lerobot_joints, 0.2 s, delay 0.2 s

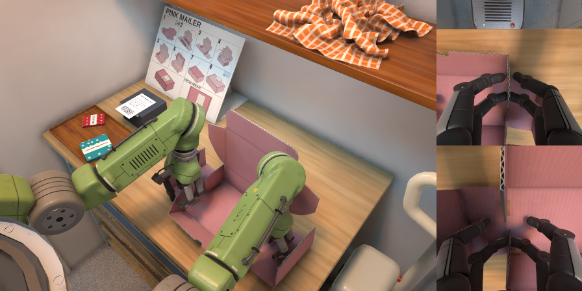R joints -8 -3 53 51 136 125 55, 525 -135 834, 0 0 -100, 1 100 0, 60, tips 18 -38 146, 18 38 146, -18 7 139, -18 -7 139. L joints -14 -3 42 71 110 161 32, 460 98 862, -14 0 -99, 2 100 0, 12, tips 18 13 146, 18 -14 140, -18 -8 139, -18 5 138. Torso joints 731. Base. Camera 147 -325 1580, 51 48 -71, 68 -73 0
{"right_j1.pos": -8.2, "right_j2.pos": -3.2, "right_j3.pos": 52.7, "right_j4.pos": 50.6, "right_j5.pos": 136.2, "right_j6.pos": 124.6, "right_j7.pos": 55.2, "right_grip.pos": 47, "right_thumb_x.pos": 18.4, "right_thumb_y.pos": -37.6, "right_thumb_z.pos": 146.2, "right_index_x.pos": 18.4, "right_index_y.pos": 38.0, "right_index_z.pos": 146.4, "right_middle_x.pos": -18.4, "right_middle_y.pos": 6.8, "right_middle_z.pos": 138.9, "right_ring_x.pos": -18.4, "right_ring_y.pos": -7.4, "right_ring_z.pos": 139.1, "left_j1.pos": -13.6, "left_j2.pos": -3.0, "left_j3.pos": 42.3, "left_j4.pos": 70.6, "left_j5.pos": 110.1, "left_j6.pos": 161.4, "left_j7.pos": 31.6, "left_grip.pos": 9, "left_thumb_x.pos": 18.4, "left_thumb_y.pos": 13.3, "left_thumb_z.pos": 145.9, "left_index_x.pos": 18.4, "left_index_y.pos": -14.5, "left_index_z.pos": 139.6, "left_middle_x.pos": -18.4, "left_middle_y.pos": -8.2, "left_middle_z.pos": 139.4, "left_ring_x.pos": -18.4, "left_ring_y.pos": 5.5, "left_ring_z.pos": 138.5, "t1.pos": 731.4, "forward.pos": 0.0, "left.pos": 0.0, "turn_left.pos": 0.0}

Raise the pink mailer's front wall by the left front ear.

{"right_j1.pos": -8.2, "right_j2.pos": -2.8, "right_j3.pos": 52.3, "right_j4.pos": 50.3, "right_j5.pos": 136.3, "right_j6.pos": 124.5, "right_j7.pos": 55.2, "right_grip.pos": 47, "right_thumb_x.pos": 18.4, "right_thumb_y.pos": -37.4, "right_thumb_z.pos": 146.2, "right_index_x.pos": 18.4, "right_index_y.pos": 38.2, "right_index_z.pos": 146.3, "right_middle_x.pos": -18.4, "right_middle_y.pos": -1.2, "right_middle_z.pos": 135.2, "right_ring_x.pos": -18.4, "right_ring_y.pos": 0.9, "right_ring_z.pos": 135.3, "left_j1.pos": -13.5, "left_j2.pos": -2.6, "left_j3.pos": 42.0, "left_j4.pos": 70.1, "left_j5.pos": 110.2, "left_j6.pos": 161.3, "left_j7.pos": 31.7, "left_grip.pos": 18, "left_thumb_x.pos": 18.3, "left_thumb_y.pos": 15.6, "left_thumb_z.pos": 146.6, "left_index_x.pos": 18.4, "left_index_y.pos": -24.0, "left_index_z.pos": 140.3, "left_middle_x.pos": -18.4, "left_middle_y.pos": 5.1, "left_middle_z.pos": 133.0, "left_ring_x.pos": -18.4, "left_ring_y.pos": -5.7, "left_ring_z.pos": 132.7, "t1.pos": 731.1, "forward.pos": 0.0, "left.pos": -0.1, "turn_left.pos": 0.0}
